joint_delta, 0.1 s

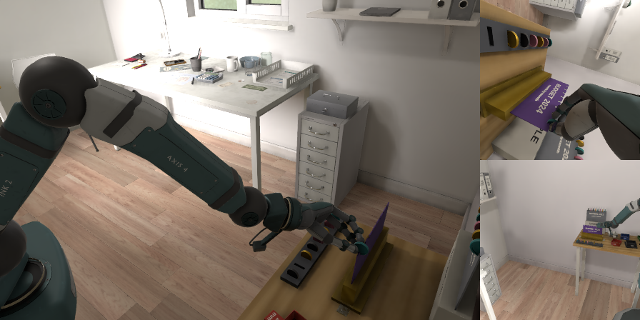R joints 29 32 108 -29 -72, 639 -351 155, 32 -83 -46, 94 35 1, 7, tips 14 35 124, 21 57 126, 5 58 125. Torso joints 521. Base. Camera 193 -616 659, 48 70 -52, 80 -59 -5

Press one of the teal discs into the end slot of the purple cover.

R494487507521519501t500499500i500501500m500501500 B500500500
